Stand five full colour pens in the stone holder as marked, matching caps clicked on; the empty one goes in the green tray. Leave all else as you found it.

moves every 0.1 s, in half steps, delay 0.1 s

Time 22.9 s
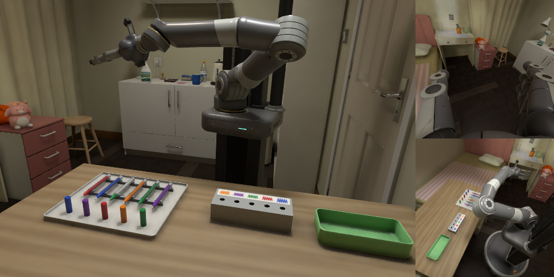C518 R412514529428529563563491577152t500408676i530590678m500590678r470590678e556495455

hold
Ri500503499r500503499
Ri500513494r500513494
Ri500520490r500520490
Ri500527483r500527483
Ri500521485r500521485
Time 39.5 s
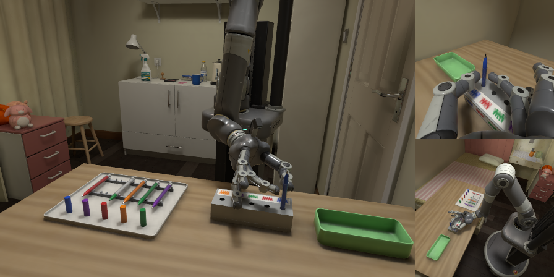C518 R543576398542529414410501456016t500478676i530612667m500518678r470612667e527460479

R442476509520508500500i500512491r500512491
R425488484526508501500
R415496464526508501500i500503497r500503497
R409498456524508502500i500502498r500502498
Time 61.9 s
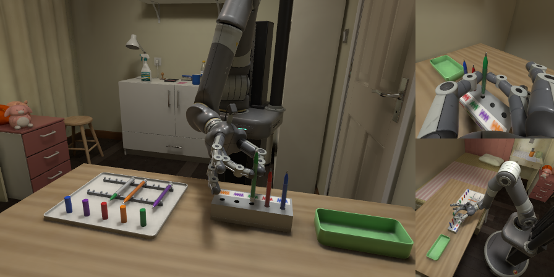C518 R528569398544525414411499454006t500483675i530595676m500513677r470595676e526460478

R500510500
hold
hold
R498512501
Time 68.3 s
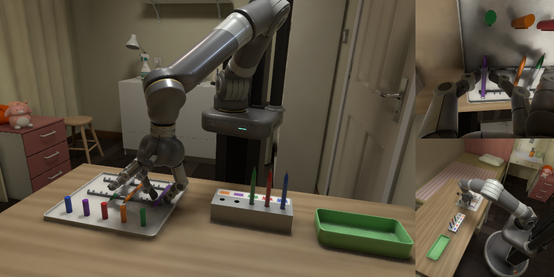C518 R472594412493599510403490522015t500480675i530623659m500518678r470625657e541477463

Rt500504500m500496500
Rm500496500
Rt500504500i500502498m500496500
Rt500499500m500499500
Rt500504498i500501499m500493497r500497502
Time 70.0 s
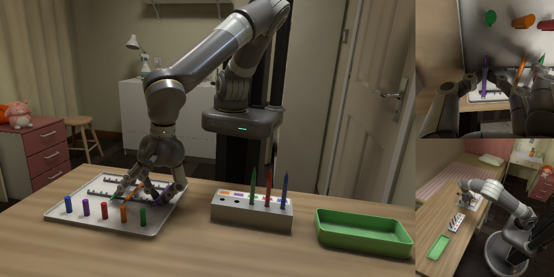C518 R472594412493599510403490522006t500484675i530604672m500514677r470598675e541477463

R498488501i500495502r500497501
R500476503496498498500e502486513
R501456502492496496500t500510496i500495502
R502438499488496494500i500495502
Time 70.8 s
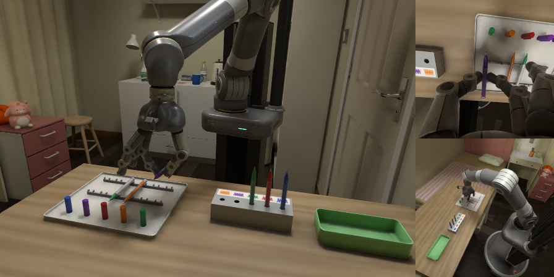C518 R474572410500600490401502516006t500484675i530595676m500514677r470595676e537460480

R516476485470490487500
R519484486468490487500
R521488484467492490500
R523490480467492490500
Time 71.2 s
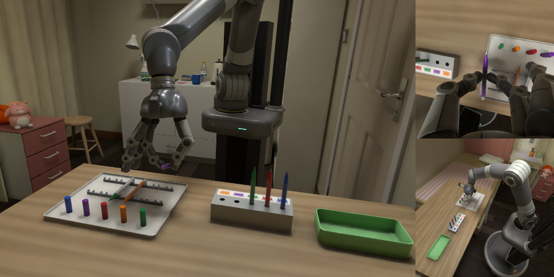C518 R479568406510594467401513507006t500484675i530595676m500514677r470595676e530453490

R526492481467492490500
R528494481467492490500
R530494483466492491500
R532494486466492491500
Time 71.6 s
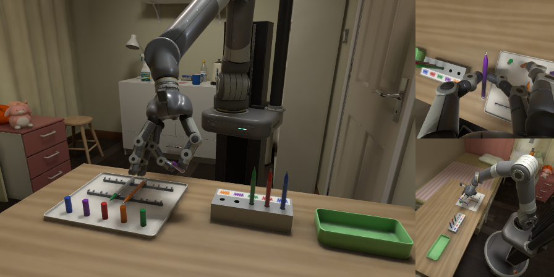C518 R485566401519582446402520496006t500484675i530595676m500514677r470595676e524449497

R534494492466492491500
R536496495465490494500
R537496500465490496500
R538496504465492494500
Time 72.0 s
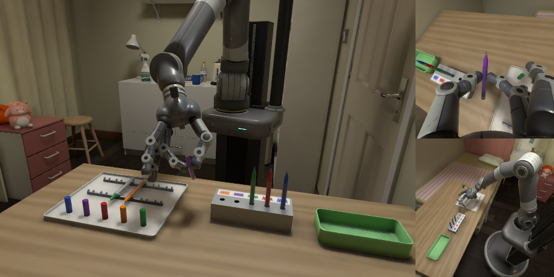C518 R493564399527565429404521483006t500484675i530595676m500514677r470595676e521448500

R540496510465492494500
R542496513466490498500
R544496515464490499500
R544496519464490499500
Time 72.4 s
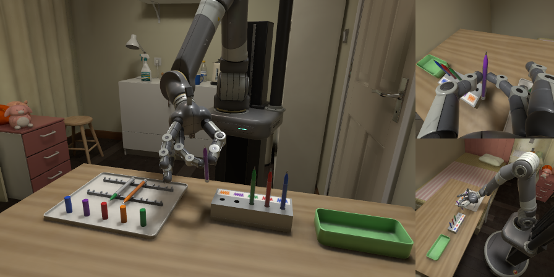C518 R503562402533544416406517472006t500484675i530595676m500514677r470595676e519449497

R543498520467488500500e492520456
R543498518467488500500e490528447
R542502509467488500500
R536506501467488500500
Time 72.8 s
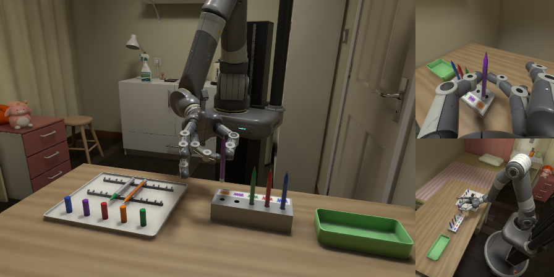C518 R512561405539523411408507461006t500484675i530595676m500514677r470595676e516454488

R534514489474490499500
R533522478482492499500
R523518478489494498500
R511512484494496499500
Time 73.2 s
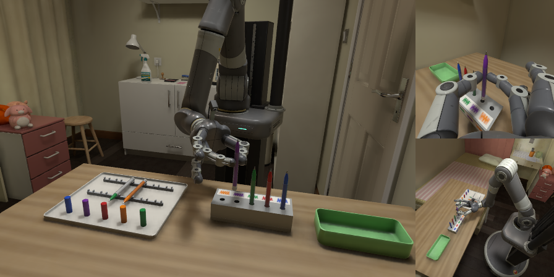C518 R519565401544510411410500456006t500484675i530595676m500514677r470595676e513463476

R505504494
R503502498497498500500
hold
hold
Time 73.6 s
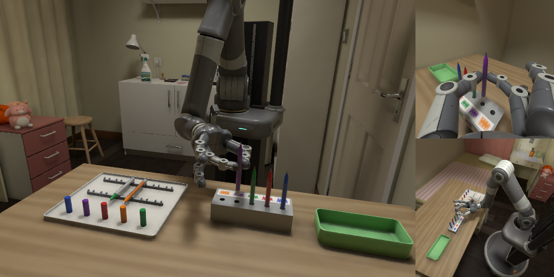C518 R519565400545508411411499454006t500484675i530595676m500514677r470595676e513465474

hold
R500510500
R500522500503500500500
R500524500
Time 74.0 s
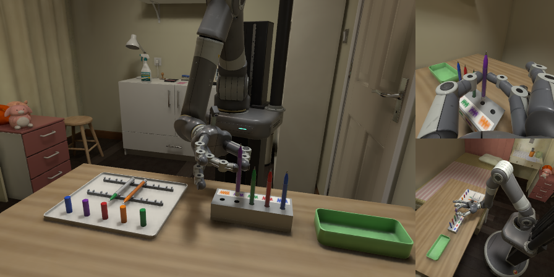C518 R519568400545509411411499454006t500484675i530595676m500514677r470595676e512466472

R501520502
R500514500
R500508500
R500504500
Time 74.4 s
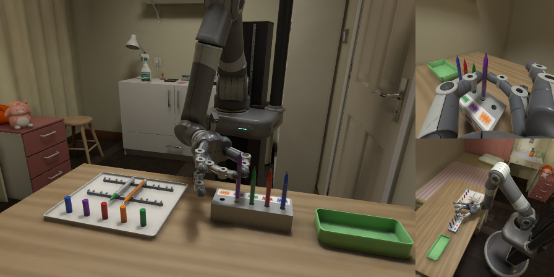C518 R519571400545509411411500454006t500484675i530595676m500514677r470595676e511469470

hold
hold
R500512500
R500526500
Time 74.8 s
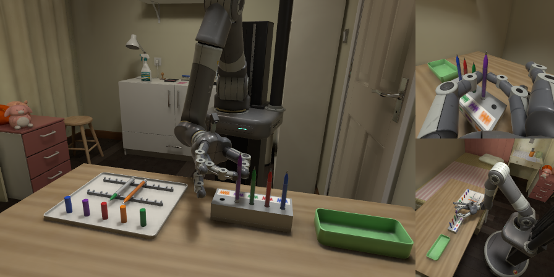C518 R519572400545509411411500454006t500484675i530595676m500514677r470595676e511470469

R500532500
R500530500
R500522500
R500512500
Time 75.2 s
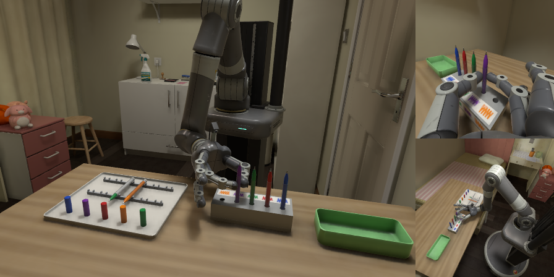C518 R519578400545509411411500454006t500484675i530595676m500514677r470595676e509475464

R498506501
hold
R500500500
hold
Rt500508497m500489496
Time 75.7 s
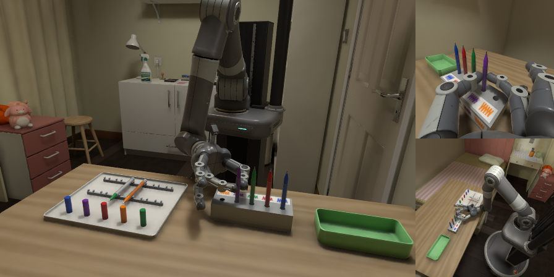C518 R519579400545509411411500454006t500484675i530595676m500514677r470595676e508476464

Rt500503499m500496499
R500502500t500499500m500501500
R498502501t500498500m500502500
Rt500498500
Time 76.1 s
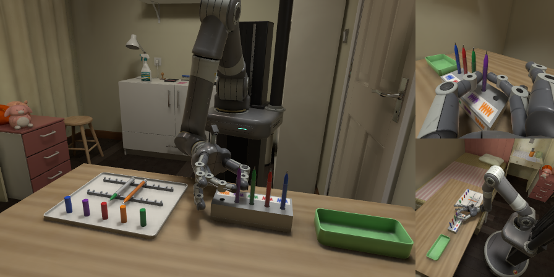C518 R519579400545509411411500454010t500483675i530595676m500516678r470595676e508476464

R500500503
R498498504t500499500
R494494512503500500500
R488490521506502501500
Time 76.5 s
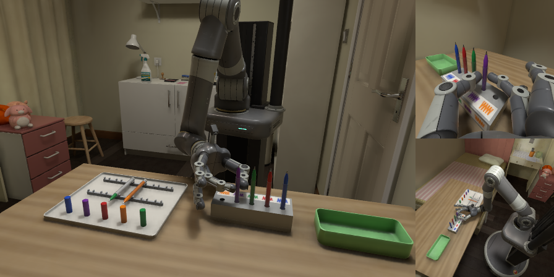C518 R518579402545510411411500454012t500481675i530595676m500516678r470595676e508475464

R478482534510504500500t500499500i500513493m500501500r500514493
R466478541514504499500i500520489m500502500r500517491
R457482530521506502500t500498500i500518490r500517490
R454488512528508501500i500514490r500516489
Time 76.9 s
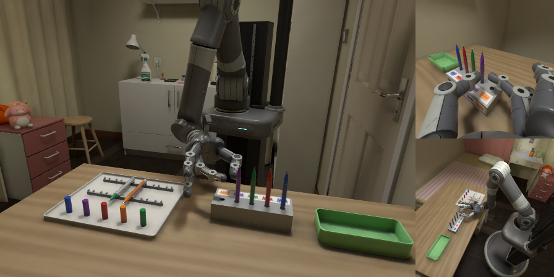C518 R513576409542518411410504458013t500481675i530609668m500517678r470608669e508469470

R452492496534510502500i500512491r500513490
R448496487535510504500r500509492e542458549
R444498482535510504500i500505496r500505496
R443498480537510502500i500501499
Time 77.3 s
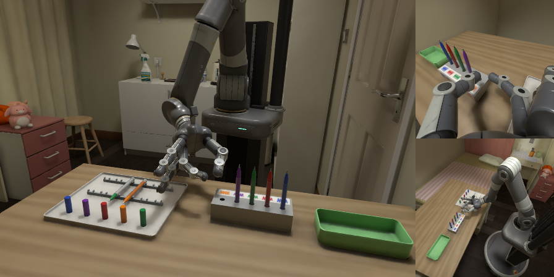C518 R502575408537540416407513466016t500479676i530624658m500518678r470622659e515459481

R444496482538512504500r500501499
R445496484536512505500i500503497
R446498488535510506500r500501499
R446500491536510505500r500504496
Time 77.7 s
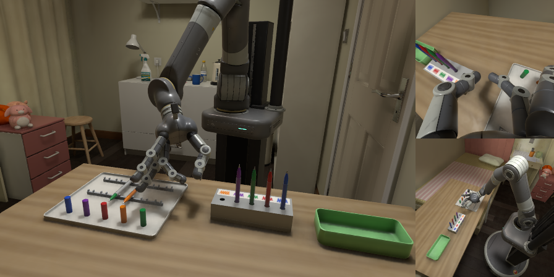C518 R487575404529565429404519479016t500479676i530622659m500518678r470621660e520454488

R450498493536510505500
R452498496535508506500
R454500502535508506500
R455500506536510508500e526518468
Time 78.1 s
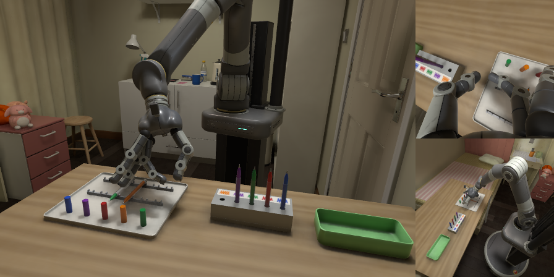C518 R477575404523580445403520489016t500479676i530622659m500518678r470622660e522455487

R457500510536510508500
R461500512536508508500
R459502516535508506500
R462502519535510506500
